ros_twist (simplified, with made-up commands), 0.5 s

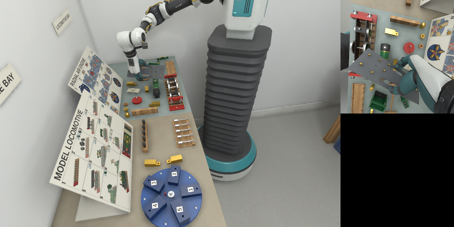R 275 -478 987, -72 4 -69, 69 6 -72, 61, tips 14 10 125, 24 84 125, 7 87 126, -10 43 56, -21 42 51. Base. Camera 1118 95 1553, -66 -34 -67, -39 92 -8

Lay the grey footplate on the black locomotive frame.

twist: {linear: {x: -0.009, y: 0.047, z: 0.001}, angular: {x: 0.28, y: -0.07, z: 0.65}}
gripper: {position: 0.046}
thumb: {thumb_x: 0.000, thumb_y: 0.000, thumb_z: 0.000}
index: {index_x: 0.000, index_y: 0.000, index_z: 0.000}
middle: {middle_x: 0.000, middle_y: 0.000, middle_z: 0.000}
ring: {ring_x: 0.000, ring_y: 0.000, ring_z: 0.000}
little: {little_x: 0.000, little_y: 0.000, little_z: 0.000}
cmd_vel: {linear: {x: 0.000, y: 0.000}, angular: {z: 0.000}}
